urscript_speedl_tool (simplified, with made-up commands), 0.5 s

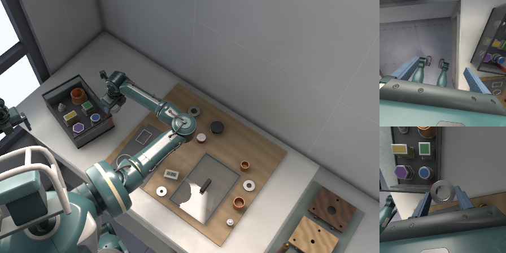R -269 1452 946, -19 97 14, 60 1 80, 58. L -600 1358 751, 0 100 0, 81 0 58, 110. Base. Camera 2386, 2 86 51, 100 -3 0

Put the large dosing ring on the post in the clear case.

right: speedl(in_tool([0.217, -0.086, 0.029, 0.14, 0.06, -0.48]), a=5)
right: rq_move(130)
left: speedl(in_tool([0.000, 0.000, 0.000, 0.00, 0.00, 0.00]), a=5)
left: rq_move(0)
set_base([0.000, 0.000, 0.000])
